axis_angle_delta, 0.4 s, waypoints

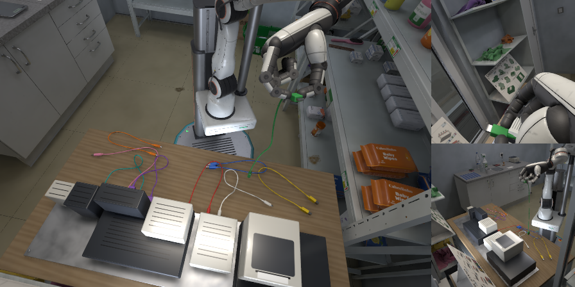R 597 -25 509, 78 -12 -61, -16 -99 -1, 3, tips 25 49 154, 26 81 156, 9 64 88, -14 62 79, -31 60 71. Base. Camera 866 -269 810, -54 18 -82, 23 97 5

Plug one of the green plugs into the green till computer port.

position: 2.4 2.4 -0.5; gripper: 0.0; thumb: 0.2 1.3 -0.6; index: 0.2 -1.1 -0.6; middle: 0.0 0.0 0.0; ring: -0.1 0.1 -0.1; little: 0.1 0.0 0.0
